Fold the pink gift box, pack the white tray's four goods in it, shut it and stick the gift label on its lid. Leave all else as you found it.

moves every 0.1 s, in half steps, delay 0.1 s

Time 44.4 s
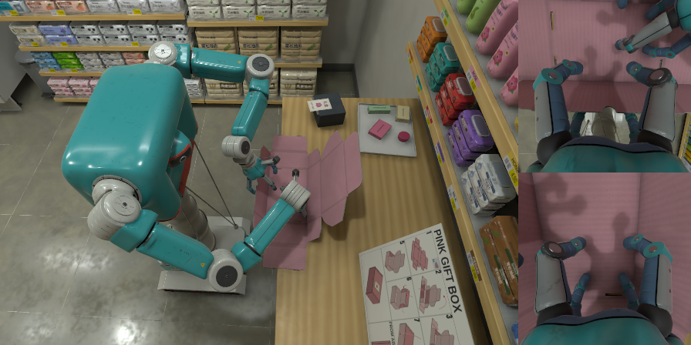C557 R518752379503593536565526428069t500458623i542500623m500541623r459500623e466715310 L497739395537593498562473426081t500547623i546500623m500452623r450500623e492677466

L565500496499500508500m500503500r507500500
Rm500505502 L573508499501496508500
L576518504503492508500t500512502m500503500
Rt500491499m500507501 Lt500523504
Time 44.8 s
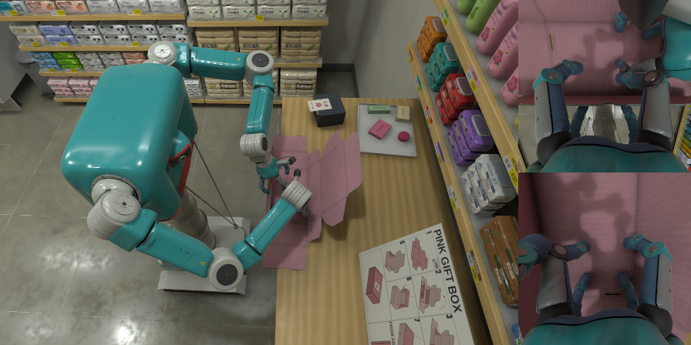C557 R519752379503593536563526427064t500462624i542500623m500539623r459500623e466714311 L508740394531595497563477425072t500538622i546500623m500453623r452500623e492677467

Rt500495499m500508501 L498498500500498498500t500512501r506500500
Rt500499500 L459480503499498490500t500501500m500499500r506500500
Rt500501500m500509501r497500502 L439474506500498488500m500499500
L431468505501498490500t500497500
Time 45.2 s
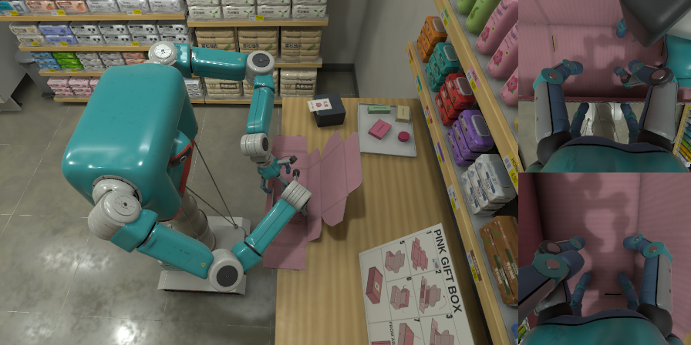C557 R518752379503593536565526429069t500457623i542500623m500540623r460500623e466715310 L502737395536593498563474427083t500551624i546500623m500454623r454500623e493676467

Rr496500502 L423456502501502494500t500495499
Rm500510501r495500502 L441454505500506496500r502500500
L470462510502512500500t500499500r498500500
L499470526505530505500r496500500
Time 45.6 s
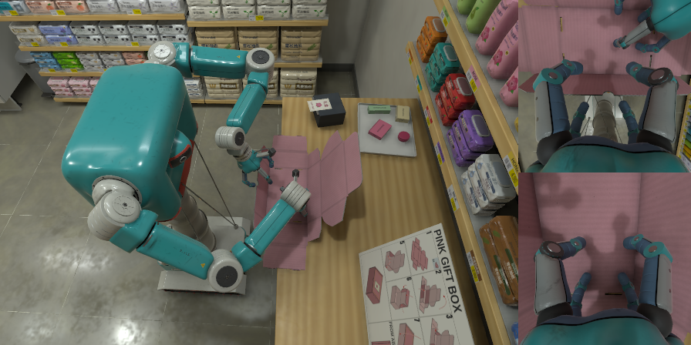C557 R518752379503593536565526428068t500458623i542500623m500540623r460500623e466715310 L490728396539592496558472424079t500546623i546500623m500454623r458500623e493671466

Rm500511501r494500502 L521478543509560509500
L531484554511578511500r497500500
Rm500512501 L533490557511580511500e486470595
Rm500512502r493500503e486514498 L527494544507562507500e485476571
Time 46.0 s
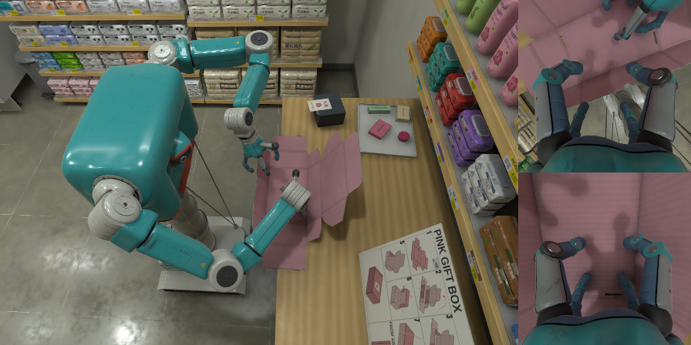C557 R518753379503593536565526428068t500458623i542500623m500540623r460500623e465715310 L495725406527595486514482403079t500546623i546500623m500454623r454500623e492664485

Rm500513502 L515496524503534504500
L507498509504514502500
Rm500514502r492500503 L506498501502504500500
hold
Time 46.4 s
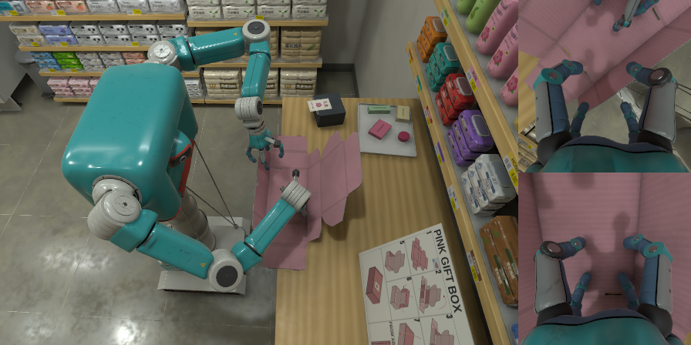C557 R518752379503593536565526428068t500458623i542500623m500540623r460500623e466715310 L496724409523596484498484401079t500546623i546500623m500454623r454500623e491663490

Rr491500502
Rm500515501
Rm500516501r490500502
hold
Rm500517501 L506502501
Rr489500502
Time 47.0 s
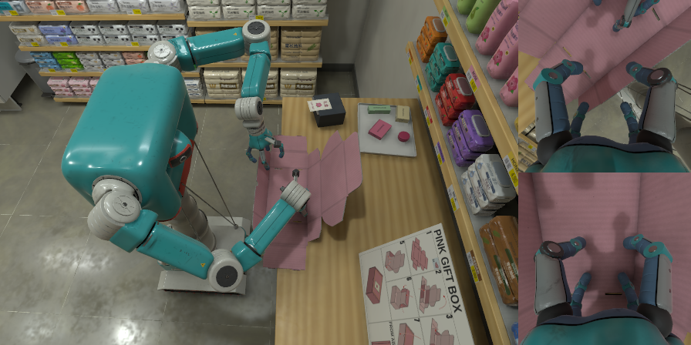C557 R518752379503593536565526428068t500458623i542500623m500540623r460500623e466715310 L497725409523596484498484401079t500546623i546500623m500454623r454500623e491663490

L506502503
Rm500518501r488500502
hold
Rm500519500 Lt500499500i499500500m500501500r501500500
Rr487500501 L509496509500518498500t500495500i495500500m500505500r505500500
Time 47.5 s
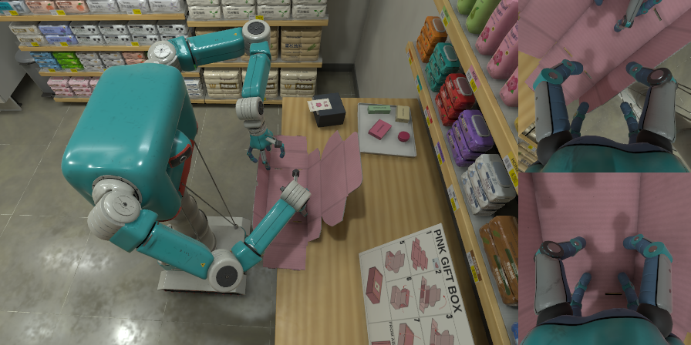C557 R518752379503593536565526428068t500458623i542500623m500540623r460500623e466715310 L497725410523596484498484401079t500546623i546500623m500454623r454500623e490663490

Rm500520500 L519494525502546496500
L526494537503564494500t500495500i495500500m500505500r505500500
Rr486500502 L529496544501566492500t500498500i498500500m500502500r502500500
Rm500521500 L530496546499566492500t500491499i488500499m500512498r512500498
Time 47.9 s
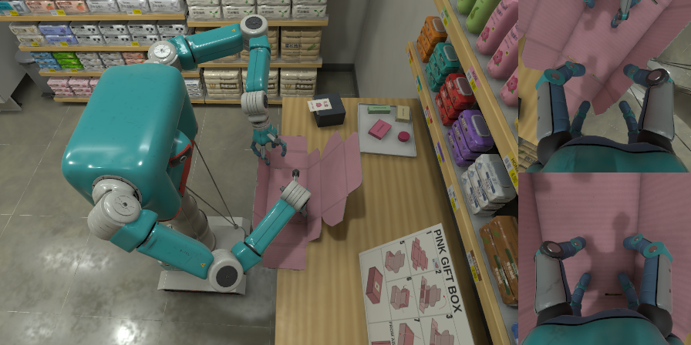C557 R518752379503593536565526428068t500458623i542500623m500540623r460500622e465715310 L501724416519596478463486408069t500541623i542500623m500458623r458500623e486661501

Rr486500502 L532498550499564492500t500498500i498500500m500502500r502500500
Rm500522500r485500502 L533500555497564490500t500493499i490500499m500510499r510500499
L535504561496566487500t500503501i503500501m500497501r497500501
L534512567494566485500t500503500
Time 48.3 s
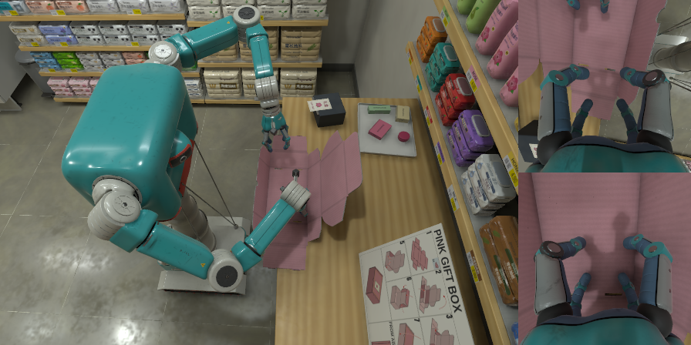C557 R518752379503593536565526428069t500458623i542500623m500540623r460500622e465715310 L507724427512594468423488437057t500536623i535500622m500465623r465500623e479662515

Rm500522500 L533522573490566483500
Rm500523500r484500502 L535530573488564482500m500497500
L541540562486556486500
L547548542487546494500
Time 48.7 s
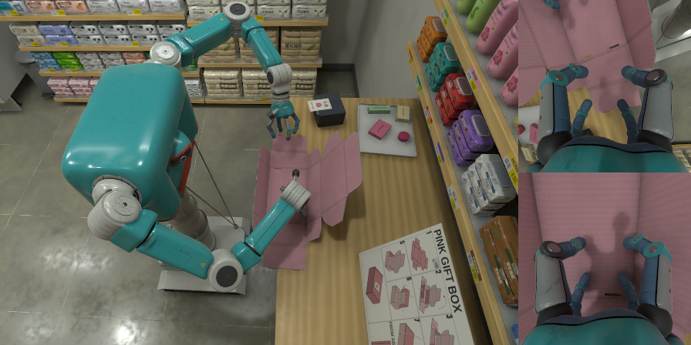C557 R518752379503593536565526428069t500458623i542500623m500541623r459500623e466715310 L514729442504589455402495480065t500539623i539500623m500461623r462500623e471668525

Rm500523500r484500502 L557554515491530511500
L565558494497520522500
L566558486499516526500
Rm500521500 L558548485501512524500
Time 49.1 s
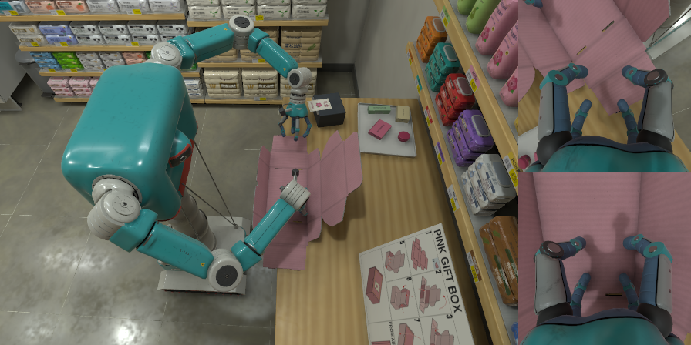C557 R518752379503593536565526428071t500458623i542500623m500543623r458500623e465715310 L526741444485585450401484502065t500540623i539500623m500461623r461500623e480680512

L549540480503508521500
L540534473504506519500
L518522456
L493506443
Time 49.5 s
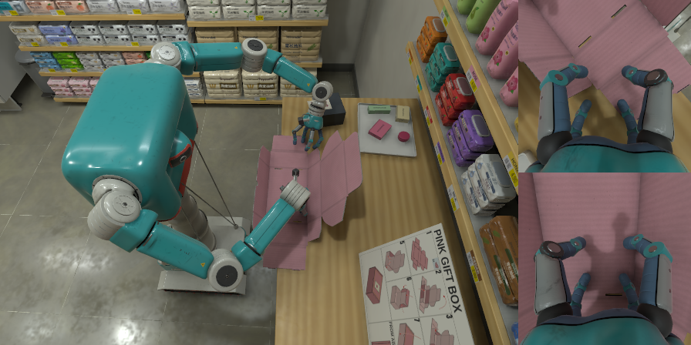C557 R518752379503593536565526428071t500458623i542500623m500543623r458500623e465715310 L534749439469582452405469509065t500540623i539500623m500461623r461500623e487686491

L467500458
Rm500520500 L453500476
L452500478499500494500
L462498465498500488500
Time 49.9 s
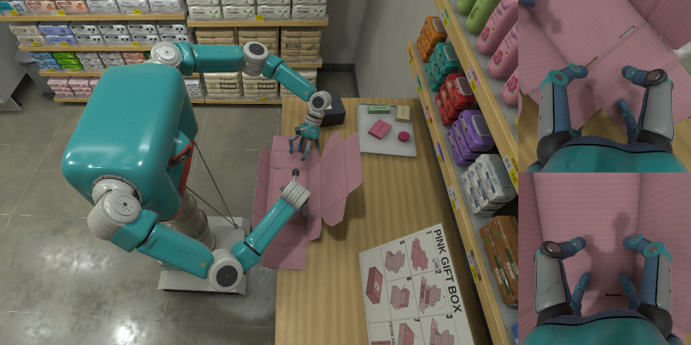C557 R518752379503593536565526428071t500458623i542500623m500543623r458500623e466715310 L526750430470583453405470508067t500540623i539500623m500459623r461500623e485686498

L476498451498500486500m500503500e501490508
L489498442498500486500
L504498436500500488500
Rm500519501 L514498433499502490500m500501500
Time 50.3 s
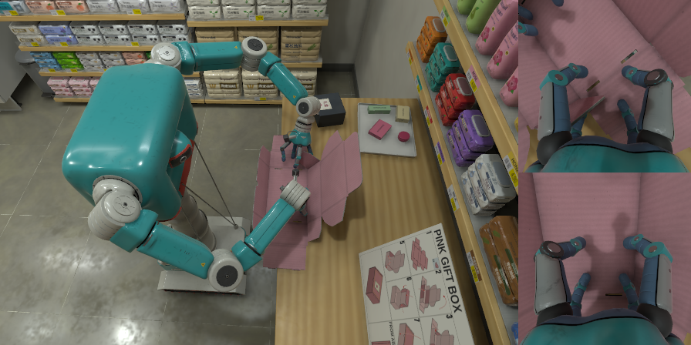C557 R518752379503593536565526428071t500458623i542500623m500543623r458500623e466715310 L521750420479585452402481508064t500540623i539500623m500462623r461500623e486684496

L519498444499502492500
L518498466499500496500
L504500517m500498501
L490500567500500498500m500497501
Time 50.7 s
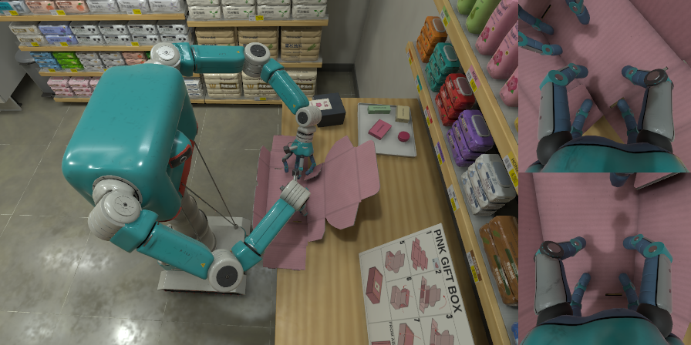C557 R518752379504593536565526428071t500458623i542500623m500542623r458500623e466715310 L524749410483586451401486509063t500540623i539500623m500463623r461500623e488684492

L488502607500500496500
L489500622499500492500m500498500
L464500608498500482500m500499500
Rm500519500 L437500587498500471500
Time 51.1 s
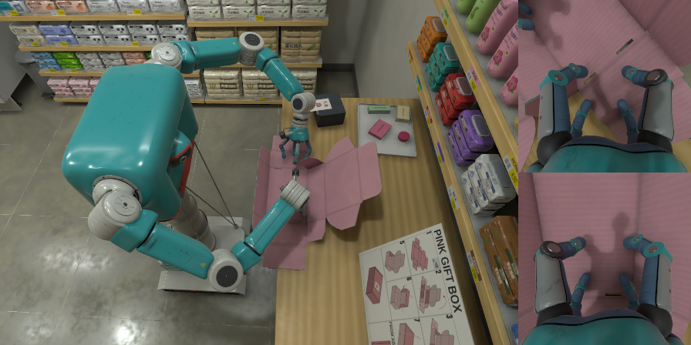C557 R518752379504593536564526428071t500458623i542500623m500542623r458500623e466715310 L521749433489586451401492508065t500540623i539500623m500461624r461500623e478682514

Rm500518500 L427502553498500466500e432466588
L433502524499500464500e448464560
L436500508497502461500e450482548
L447498491496502467500e460512531
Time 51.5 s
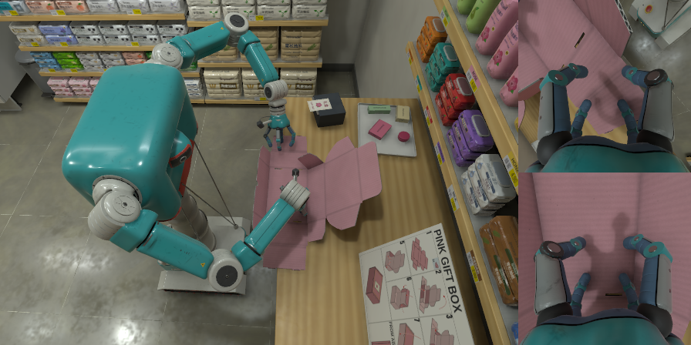C557 R518752379504593536565526428071t500458623i542500623m500542623r458500623e466715310 L506750444513586450402519508066t500540623i539500623m500460624r461500623e464675530

L473498458496502483500e496530500
L505500442499500494500e528532471
Rr485500500 L532500454
Rm500517500 L544498467502500502500
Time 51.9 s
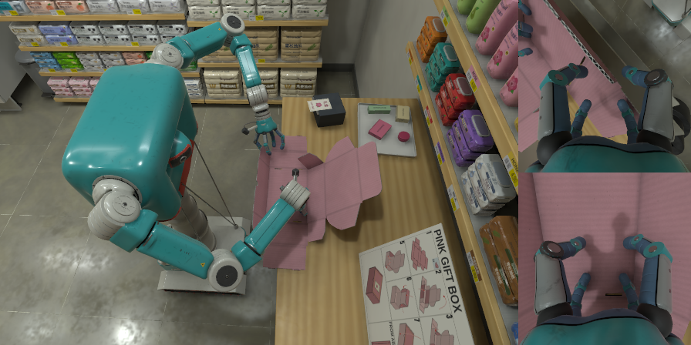C557 R518752379504593536565526428071t500458623i542500623m500542623r458500623e466715310 L502750436523582448405531508066t500540623i539500623m500460624r461500623e467681527

L549498466501500506500
L542498457501500510500
Rr485500501 L524498451500500514500t500498500
Rm500517501 L507500444500500516500
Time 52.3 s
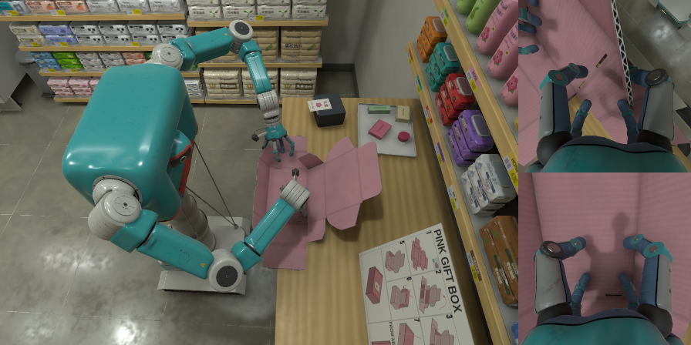C557 R518752379504593536564525428071t500458623i542500623m500543623r458500623e466715310 L510750427518584449404525508067t500541623i539500623m500460624r461500623e475682517

L498500437500500514500
L488498436500500512500t500499501
Rm500516501 L481498439501500510500t500500501
L486500464
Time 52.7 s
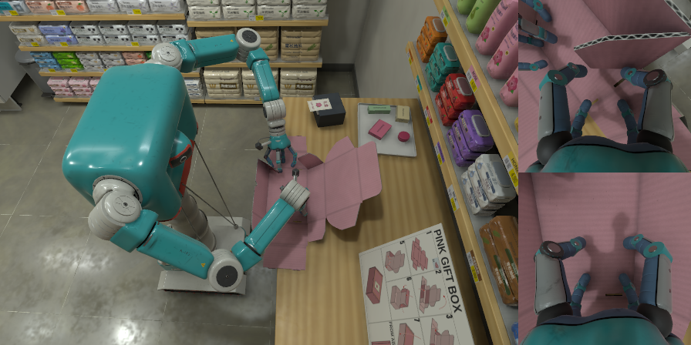C557 R518752379504593536564525428071t500458623i542500623m500542623r458500623e466715310 L508749415509586449402516509063t500537623i540500623m500460624r461500623e482684507

L501500504500498502500t500502501
L515500556500498502500t500503500
L528502610499500506500
Rr485500502 L529500619501500508500
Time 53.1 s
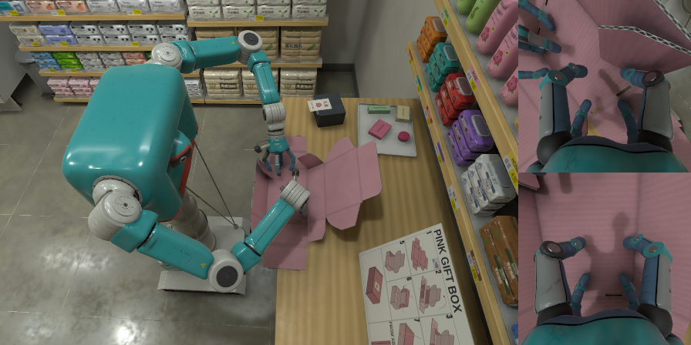C557 R518752379504593536564526428071t500458623i542500623m500542623r458500623e466715310 L509749420507586450401513508065t500539624i540500623m500460624r461500623e477682514

L520500581501500506500
L512500536
L506500513500500502500
Rm500515501 Lt500499500
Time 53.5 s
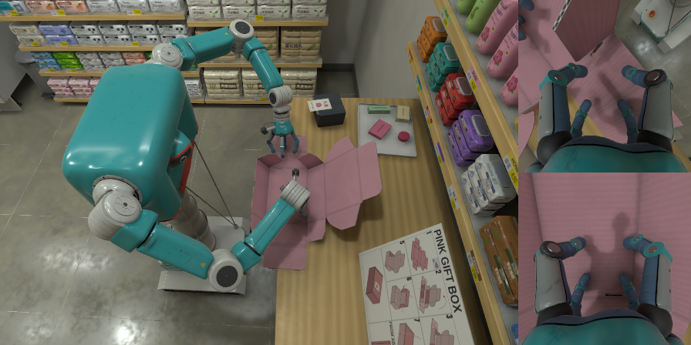C557 R518752379504593536565526428071t500458623i542500623m500542623r458500623e466715310 L512749436504586450401509509066t500540623i539500623m500460624r461500623e473680521

hold
hold
Rr486500501
L504496500500498502500t500502500i501500500m500499500r498500500
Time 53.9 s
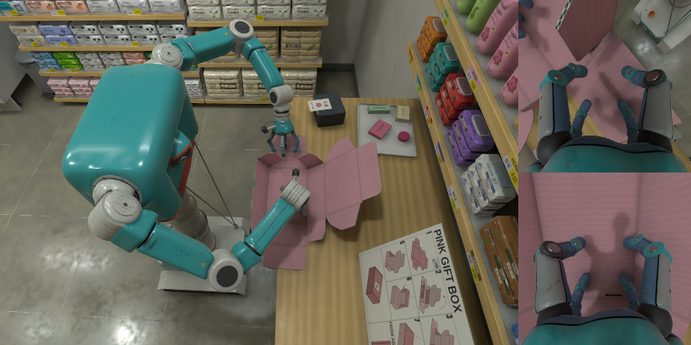C557 R518752379503593536565526428071t500458623i542500623m500542623r458500623e466715310 L512749436504586450401509508065t500539623i539500623m500460624r461500623e473680521

L503478521492482515500
L504458545482464528500
L501454553477456535500
L500462550475456535500
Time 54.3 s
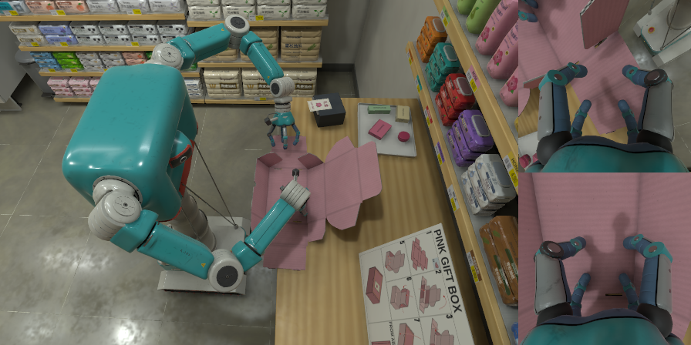C557 R518752379504593536565526428071t500458623i542500623m500542623r458500623e466715310 L512742443501581441401491486067t500541623i540500623m500460624r460500623e467678528

Rm500514502 L498478546472460533500
Rr486500502 L491490541468464532500
L461502539464462534500
L431512540462460533500
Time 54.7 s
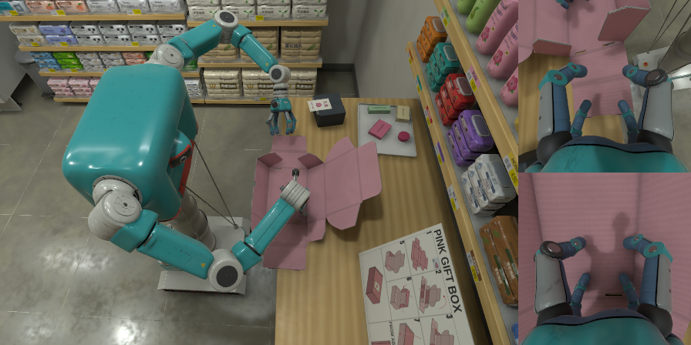C557 R518752379504593536564526428071t500458623i542500623m500542623r458500623e466715310 L508739452503565424416460463067t500541623i540500623m500460624r460500623e454679537

L412522539462462533500e401512546
Rr486500501 L407528535462462531500e400512538
Rm500514501 L425532523464466528500e412526525
L448538514469472524500e430548509
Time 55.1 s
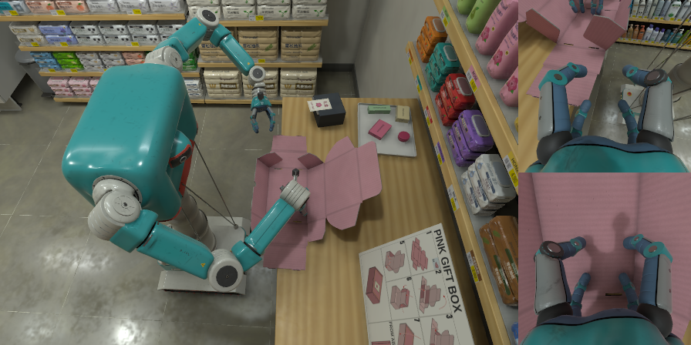C557 R518752379504593536564525428071t500458623i542500623m500542624r458500624e466715310 L489744460515543411440432458067t500541623i540500623m500460624r460500623e433683545

L474560499469478520500e453580492
L492586487468482516500e465614471
L502588480470486512500e469620458
L507578479479490509500e474606450
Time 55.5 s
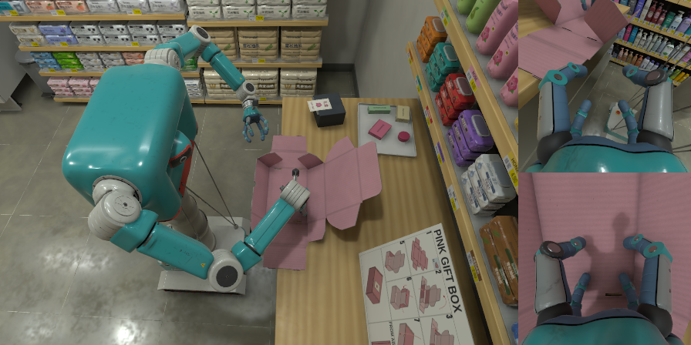C557 R518752379504593536564525428071t500458623i542500623m500542624r458500624e466715310 L486760458524523406455416468067t500541623i540500623m500460624r460500623e424704540

Rm500513500 L527554481489494505500e498576455
Rr486500500 L552526484
L554508489500500500500
L535502492
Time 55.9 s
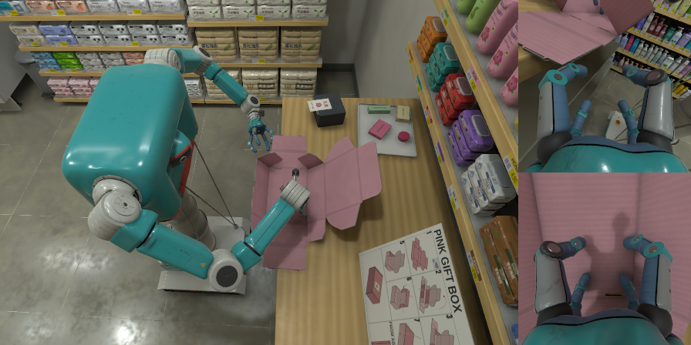C557 R518752379504593536564526428071t500458623i542500623m500542623r458500623e466715310 L494767454526518405457414472067t500541623i540500623m500460624r460500623e427716532

L517502496
L508500499
Rr487500501
hold
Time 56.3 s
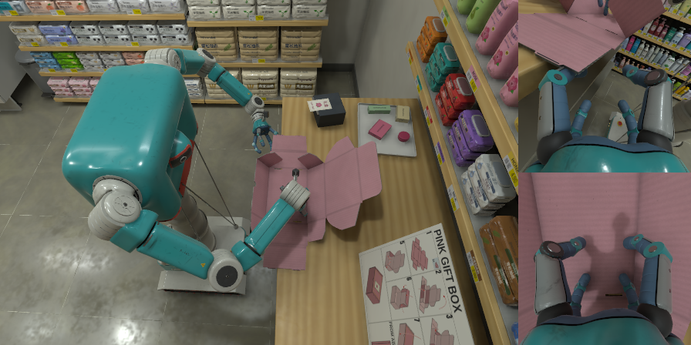C557 R518752379504593536564526428071t500458623i542500623m500542623r458500623e466715310 L496767454526519405457414472067t500541623i540500623m500460624r460500623e429716531

L502496500
L502470500500502500500
Rm500512502r487500502 L502436500500504500500
L504428502503508494500
L506436503504512486500
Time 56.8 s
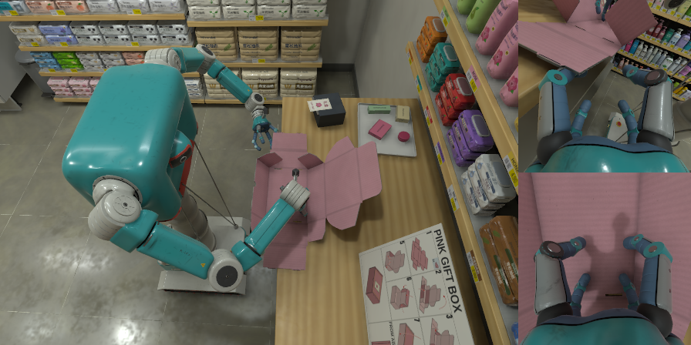C557 R518752379504593536564526428071t500458623i542500623m500542623r458500623e466715310 L496759454524519405456415472068t500541623i540500623m500460624r460500623e429710536

L512448501506522467500
L520456502511532445500
L530464502511532445500i501500500e537492493
L538472499507526459500e542500485
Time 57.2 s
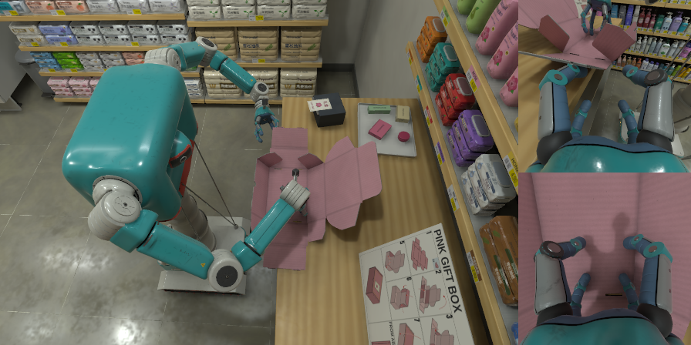C557 R518752379504593536564525428071t500458623i542500623m500542623r458500623e466715310 L498748455512520403428434478068t500541623i539500623m500460624r460500623e435706536

L559480493507520479500i502500500e554514469
Rm500511502 L580486488506514497500i503500500e576512457
L571484479505510507500
L544480469502506514500
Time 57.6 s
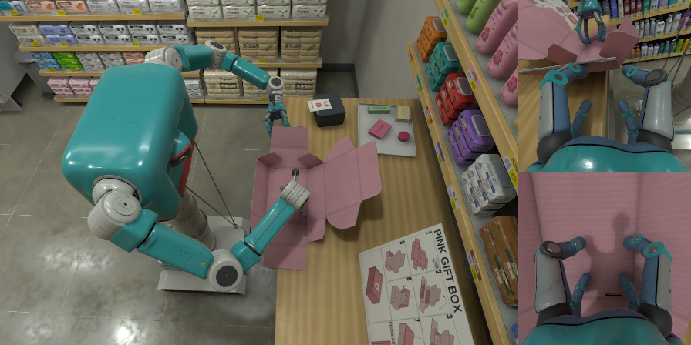C557 R518752379504593536564525428071t500458623i542500623m500542623r458500623e466715310 L511744453501523403418445486068t500541623i540500623m500460624r460500623e449708529

Rr488500502 L520474450499502520500
L509468427497498524500i503500500
Rm500511501 L505474416499500520500
L502484418503502510500i501500500
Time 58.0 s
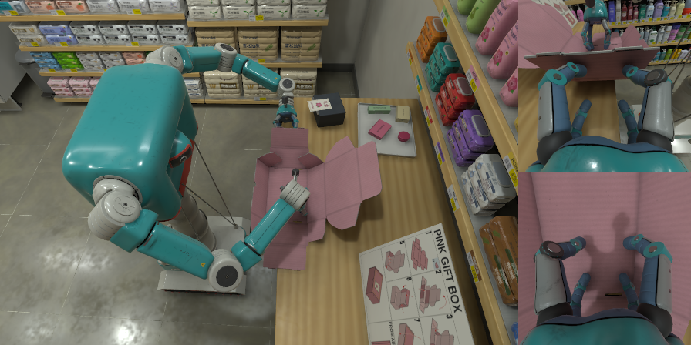C557 R518752379504593536564525428071t500458623i542500623m500542623r458500623e466715310 L515738440495522403427433488067t500541623i542500623m500460624r460500623e456707524

L500492421503502504500i499500500
L497496425506504501500
L499498431516504498500e539478477
L500498437525502497500i499500500e544458483
